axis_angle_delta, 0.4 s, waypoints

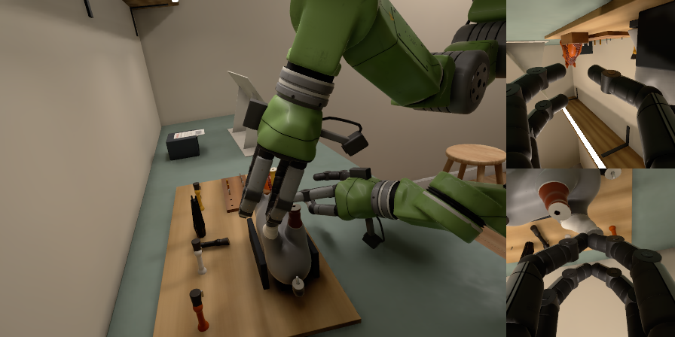R 642 -67 160, 37 -15 -92, 36 93 -1, 0, tips 18 -7 147, 18 4 144, -18 7 146, -18 -5 147. L 493 -214 80, 37 -90 -22, 93 36 7, 21, tips 18 4 145, 18 -33 147, -18 -33 146, -18 109 123. Base. Camera 733 260 359, -24 -89 -38, -94 31 -12

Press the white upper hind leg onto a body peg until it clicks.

right position: 0.0 0.0 0.2; rotation: -0.64 0.77 0.03 1.5; gripper: 2.1; thumb: 0.0 -1.7 0.0; index: 0.0 1.9 0.2; middle: 0.0 1.7 0.0; ring: 0.0 -1.9 0.0
left position: -0.1 0.0 -1.3; rotation: -0.24 0.96 0.15 4.0; gripper: 2.2; thumb: 0.0 0.0 0.0; index: 0.0 0.0 0.0; middle: 0.0 0.0 0.0; ring: 0.0 -0.2 0.2
base: 0.0 0.0 0.0
